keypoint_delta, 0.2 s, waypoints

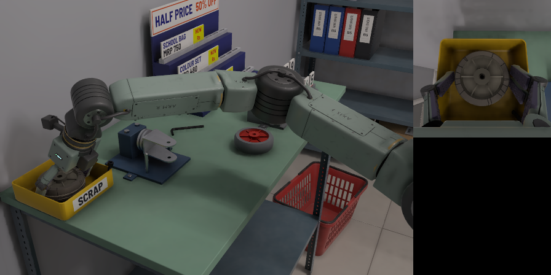R -313 533 774, -44 86 25, 49 0 87, 104. Base. Camera 559, 0 48 88, 100 0 0

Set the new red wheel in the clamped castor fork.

R500488500500500500500500500 B500500500
